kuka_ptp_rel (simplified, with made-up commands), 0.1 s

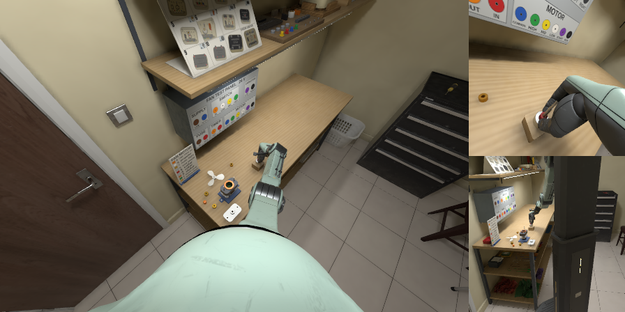R joints 15 40 36 26 -44 -27, 791 -91 88, 0 17 -99, 100 4 0, 5, tips 19 38 149, 21 72 151, 8 53 89, -13 48 80. Torso joints 805. Base. Head 5 52. Camera 105 7 978, 61 5 -79, 9 -100 0

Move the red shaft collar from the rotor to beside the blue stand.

PTP_REL {A1 0.00, A2 -0.08, A3 0.18, A4 -0.04, A5 -0.08, A6 0.06}
GRIP(0.0)
SET_thumb({thumb_x 0.9, thumb_y 1.3, thumb_z -1.2})
SET_index({index_x 0.6, index_y -3.6, index_z -0.8})
SET_middle({middle_x 0.0, middle_y 0.0, middle_z -1.3})
SET_ring({ring_x 0.0, ring_y -0.1, ring_z -1.2})
